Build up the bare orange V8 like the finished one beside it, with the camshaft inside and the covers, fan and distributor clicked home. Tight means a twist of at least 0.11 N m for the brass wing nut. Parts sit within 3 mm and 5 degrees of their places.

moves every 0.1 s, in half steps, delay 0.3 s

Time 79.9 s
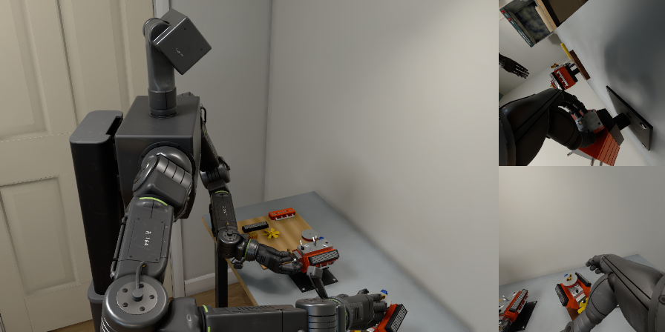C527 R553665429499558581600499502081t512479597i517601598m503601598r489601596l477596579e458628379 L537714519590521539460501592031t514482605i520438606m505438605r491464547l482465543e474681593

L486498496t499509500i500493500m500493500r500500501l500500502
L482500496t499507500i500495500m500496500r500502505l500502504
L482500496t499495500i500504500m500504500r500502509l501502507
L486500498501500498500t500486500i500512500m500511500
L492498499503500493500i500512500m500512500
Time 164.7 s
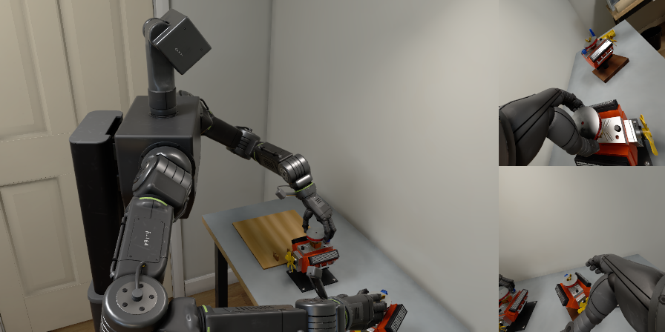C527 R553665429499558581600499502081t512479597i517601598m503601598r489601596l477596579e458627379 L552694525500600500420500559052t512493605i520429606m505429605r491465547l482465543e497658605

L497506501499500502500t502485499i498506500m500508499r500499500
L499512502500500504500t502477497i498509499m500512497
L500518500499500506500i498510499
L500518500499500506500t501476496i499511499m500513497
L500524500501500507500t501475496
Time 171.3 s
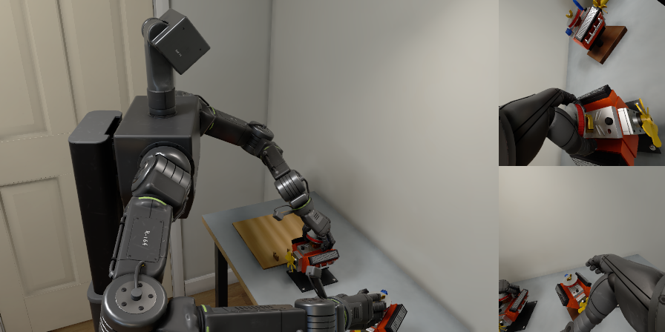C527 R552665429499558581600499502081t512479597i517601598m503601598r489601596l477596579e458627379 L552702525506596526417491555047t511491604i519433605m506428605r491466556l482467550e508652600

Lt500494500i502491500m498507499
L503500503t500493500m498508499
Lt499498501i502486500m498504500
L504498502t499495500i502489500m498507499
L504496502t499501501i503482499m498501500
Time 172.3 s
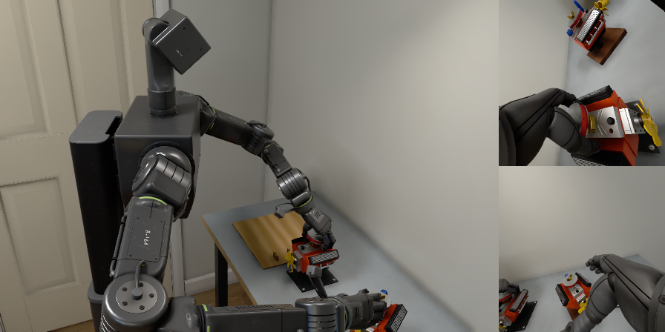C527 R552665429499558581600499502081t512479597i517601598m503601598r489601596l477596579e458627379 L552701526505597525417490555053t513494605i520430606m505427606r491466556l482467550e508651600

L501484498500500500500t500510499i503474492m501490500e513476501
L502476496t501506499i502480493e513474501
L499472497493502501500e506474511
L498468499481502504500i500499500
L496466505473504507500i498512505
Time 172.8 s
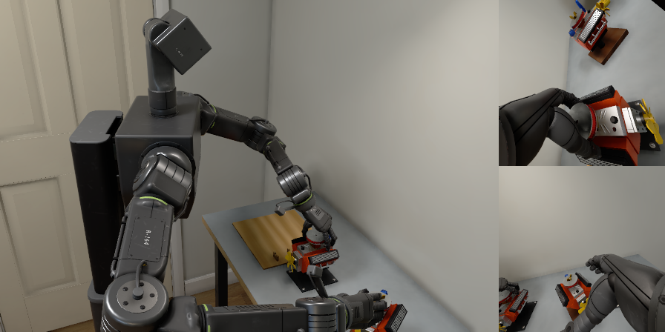C527 R553665429499558581600499502081t512479597i517601598m503601598r489601596l477596579e458627379 L552699526505597526417489555069t511501605i520417605m505421605r491466556l482467550e510647600

L497464507471504507500i498515505
L497468507473504507500i499511503
L498474504475502506500
L499482502482502505500
hold
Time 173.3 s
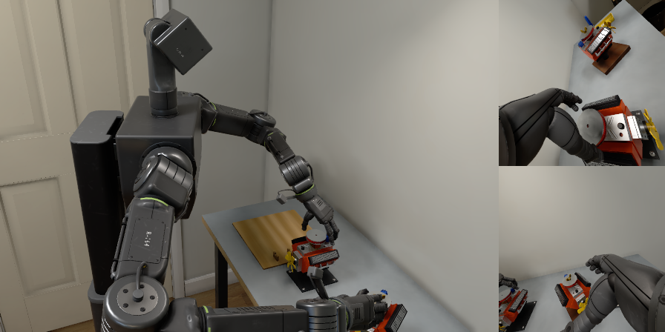C527 R553665429499558581600499502081t512479597i517601598m503601598r489601596l477596579e458628379 L552692525502599513418494558077t512504604i520412604m505417605r491466556l482467550e509643605

L497496501496500500500
hold
hold
hold
hold
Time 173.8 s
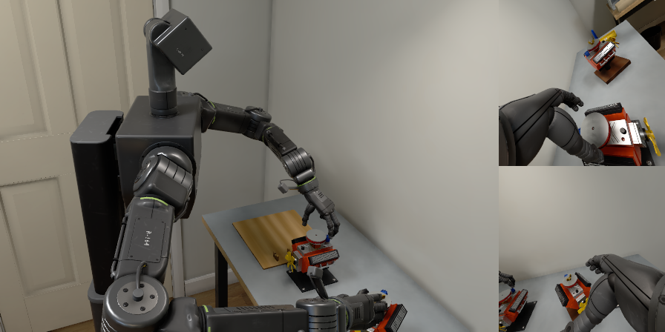C527 R553665429499558581600499502081t512479597i517601598m503601598r489601596l477596579e458628379 L552688525499600501419498559075t512505604i520416605m505417605r491466556l482467550e506642609

L498500504
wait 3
L497500503t500495500i500505500m501504500
L497502503t500489500i500511500m501510500
Lt500487500i500513500m500512500
L497502501t500488500i500513500m500512500
L497502501t500488500i500513500m500512500
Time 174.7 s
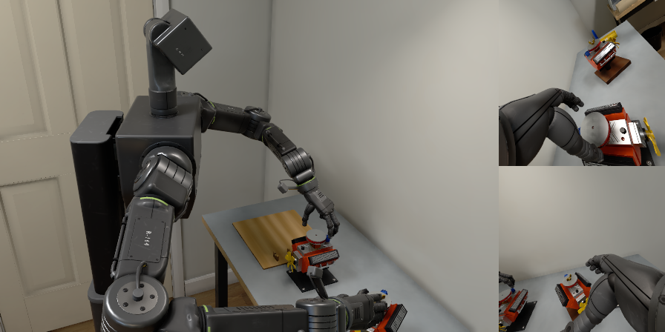C527 R553665429499558581600499502081t512479597i517601598m503601598r489601596l477596579e458628379 L552689525499600500419499559070t513502604i520419605m505419605r491466556l482467550e506642610

L497504501t500498500i500501500m500501500
L497504503t500494500i500502500m500502500r500500499l500500499
Lt500498500i500504500m500504500r501500500l501500500
L497502503t500496500i500505500m500505500l501500500
L497502503t500497500i500504500m500505500l500500501
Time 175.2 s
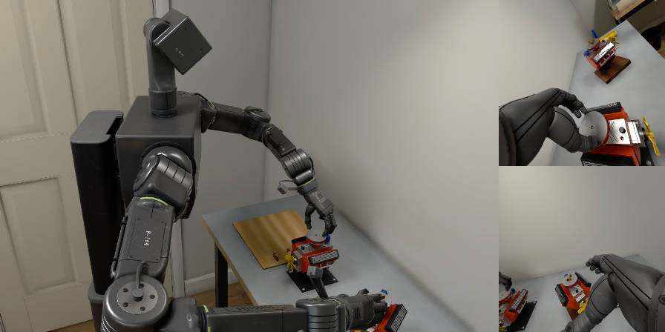C527 R553665429499558581600499502081t512479597i517601598m503601598r489601596l477596579e458628379 L552689525499600500419499559041t513487604i520435605m505433605r491466556l482467550e505642610

L497502501t500496500m500501500l499500500
L497502501t501492498i499503499m500503499r500500498l500500498
L497502501t500499500i500501500m500501500r499500500l500500499
L497504503
L497504503i500499501r500500501l500500501
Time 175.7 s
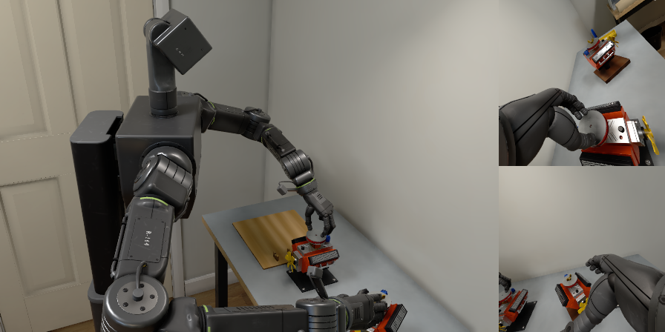C527 R553665429499558581600499502081t512479597i517601598m503601598r489601596l477596579e458628379 L552690526499600500419499559032t513483605i520439605m505438605r492466556l482467550e505642610

L497506503
L497506501
L497508501
L499510502
L499512502
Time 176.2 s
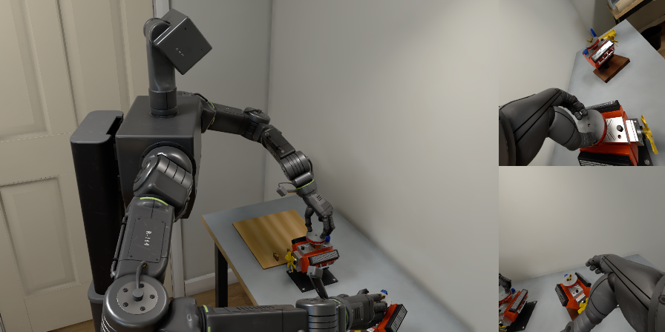C527 R553665429499558581600499502081t512479597i517601598m503601598r489601596l477596579e458628379 L552691526499600500419499559030t513482604i520440606m505439605r492466555l482467550e505643610

L499512502
L498514504
L497516503
L497516503i501499500
L497516503i501499499
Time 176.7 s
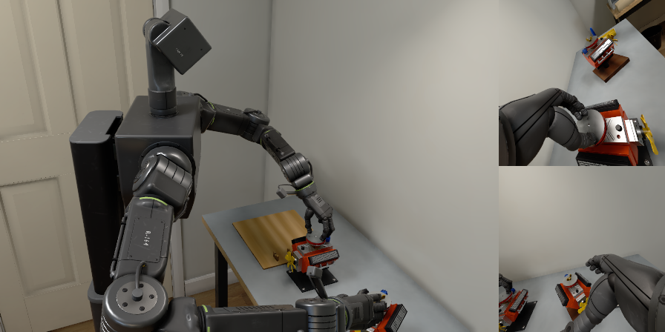C527 R552665429499558581600499502081t512479597i517601598m503601598r489601596l477596579e458627379 L552693525499600500419499559030t513482604i520440606m505440605r492466555l482467550e505644609

hold
L499512502m500499501
Li500499500
hold
Li500499501
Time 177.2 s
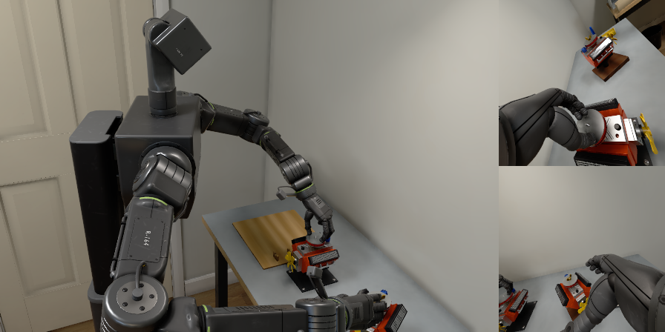C527 R552665429499558581600499502081t512479597i517601598m503601598r489601596l477596579e458627379 L552694526499600500419499559030t513482604i520440605m505440605r492466555l482467550e504644609

hold
L497510503m500498502
L497508503
L497504503
L497498503
L497490503i499499500
L499478502m500498501
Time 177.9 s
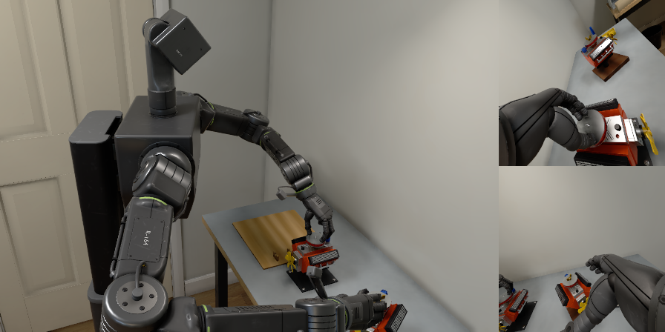C527 R552665429499558581600499502081t512479597i517601598m503601598r489601596l477596579e458627379 L552694525499600500419499559030t512482604i520440605m505440605r492466555l482467550e505644609

L499466502m500499500
L497452501i500501500m500501499
L497444501
L497446501e512470503
L499456502
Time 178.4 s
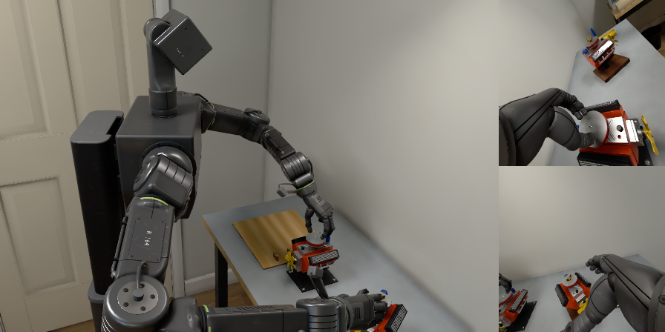C527 R553665429499558581600499502081t512479597i517601598m503601598r489601596l477596579e458628379 L552691526499600500419499559031t513482604i519439605m505438606r492466555l482467550e505643609

L499472502
hold
hold
hold
L497500503
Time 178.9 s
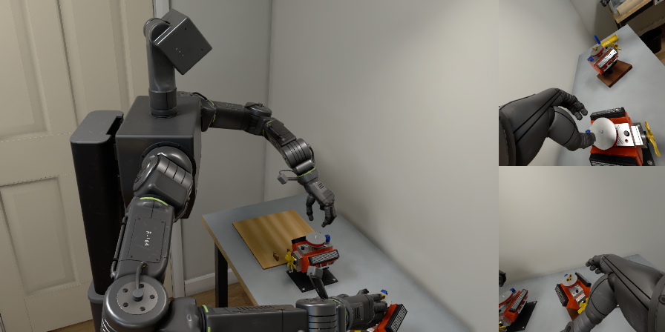C527 R553665429499558581600499502081t512479597i517601598m503601598r489601596l477596579e458628379 L552681525499600500419499559030t513482604i520440605m505439606r492466555l482467550e507638610

hold
Lt500503501i500496501m500504498
Lt500512502i498487502m499515489
Lt500521500i497477500m499522474
Lt500523498i495479498m500520466
Lt500518497i495487497m501509472
Li496492498m501502484
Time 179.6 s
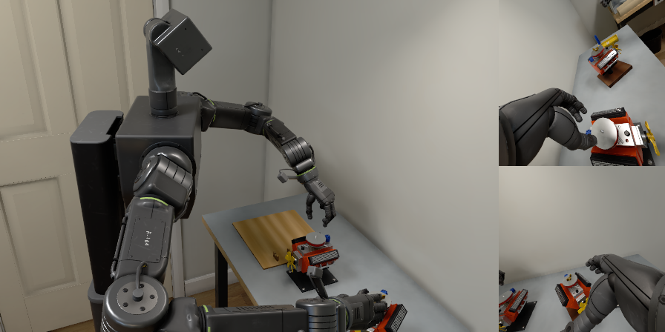C527 R553665429499558581600499502081t512479597i517601598m503601598r489601596l477596579e458628379 L552680526499600500419499559036t512489606i519431607m505449599r492466555l482467550e507638610

Lm500501493
Lm500500495
Lm500500497
Lt500493501i500508501
L498502510498492499500t500487501i500513501
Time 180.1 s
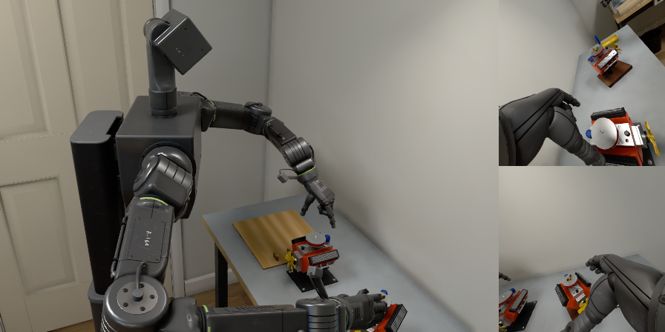C527 R553665429499558581600499502081t512479597i517601598m503601598r489601596l477596579e458628379 L552680526499600500419499559060t512510603i513411604m505464565r492466555l482467550e507638610

L497506523496482498500t500485501i500515501
L495512540492466499500t500488500i500513500
L493520550489454500500t500488500i500506500
L494532557487446499500t500493500i500505500
L495544555486442498500t500499500i500501500
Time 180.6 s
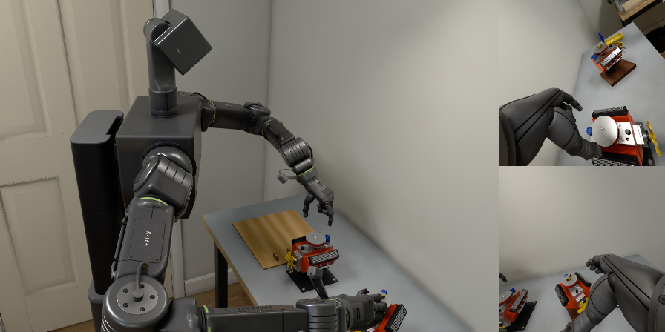C527 R553665429499558581600499502081t512479597i517601598m503601598r489601596l477596579e458628379 L552681528499600499415500553040t512497605i513425605m505463563r492466555l482467550e506638611

L494554552485440500500t500497500i500506500m500500499
L493558550485438500500t500499500i500503500m500500499
L494560548485438500500t500498500i500503500e467532505
L493562545487438499500t500492499i500507499m500500499r500500499l500500499
L493564541487438499500t500499500i499500500m500500501r499500500l501500500
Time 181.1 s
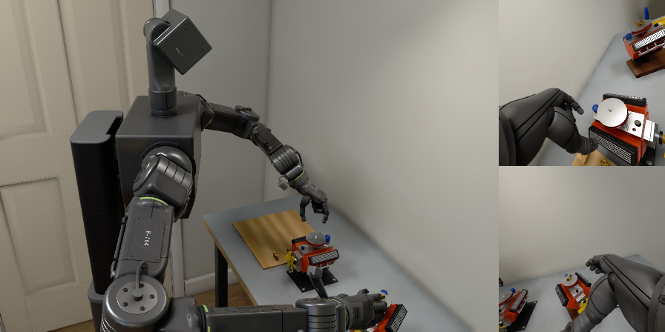C527 R553665429499558581600499502081t512479597i517601598m503601598r489601596l477596579e458628379 L551690539502599488401504514028t512489605i513433605m505463562r492466555l482467550e496644617

L494564539486438498500i500498500
L493566534486438498500r500500501l500500501
L493566530487442499500
L495564522489452500500
L494562517492466499500
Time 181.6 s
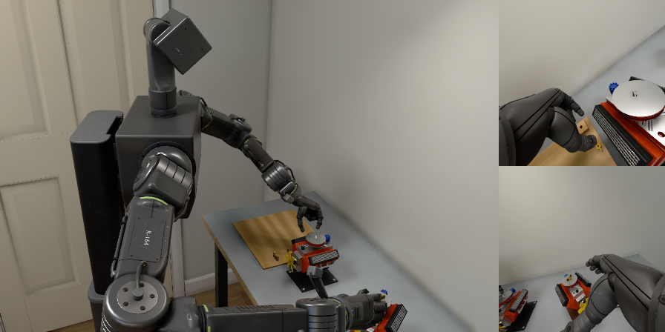C527 R553665429499558581600499502081t512479597i517601598m503601598r489601596l477596579e458627379 L550704548510597480406503467024t512486604i513435605m505463562r491466555l482467550e490652616

L498552510e496520485
L498540505498492499500
L499524502
L497510501
hold
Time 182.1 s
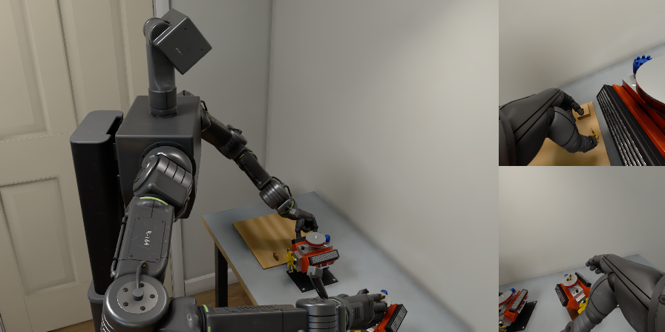C527 R553665429499558581600499502081t512479597i517601598m503601598r489601596l477596579e458627379 L550717552517596477419500441026t512487605i513434605m505463563r492466556l482467550e486661612

hold
L497500501
L496514500
L495530498
L495540498
L496540498t501499500i500502500
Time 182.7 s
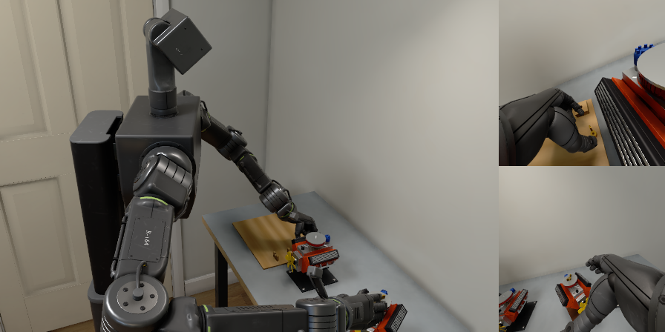C527 R553665429499558581600499502081t512479597i517601598m503601598r489601596l477596579e458627379 L550720551517596477420500441026t512487605i513434605m505463563r492466556l482467550e486661612

L496528500t500494500i500504500m500500499r500500499l500500499
L497514501t500497500i500502500m500500499
L499506502t500498500i500502500
L499504502t500494499i500507499m500500499r500500499l501500499
Lt500500499i500501500m500500501r500500501l501500501
